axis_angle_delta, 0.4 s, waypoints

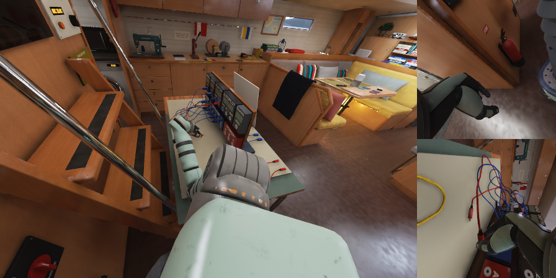R 252 -655 907, -59 -31 -75, 47 -88 0, 2, tips 13 30 105, 13 49 106, 6 38 53. L 130 339 538, 0 0 -100, -99 17 0, 13, tips 13 -21 105, 13 -57 105, 5 -37 62. Base. Head -72 40. Camera 62 -81 1416, 17 -73 -66, -95 -30 8

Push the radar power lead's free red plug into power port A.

right position: -5.7 -2.1 0.5; rotation: -0.01 0.05 1.00 11.5; gripper: 0.0; thumb: 0.1 1.2 -0.4; index: 0.2 -1.4 -0.5; middle: 0.0 0.0 -0.1
left position: 0.0 0.0 0.0; thumb: 0.0 0.0 0.0; index: 0.0 0.0 0.0; middle: 0.0 0.0 0.0
base: 0.0 0.0 0.0
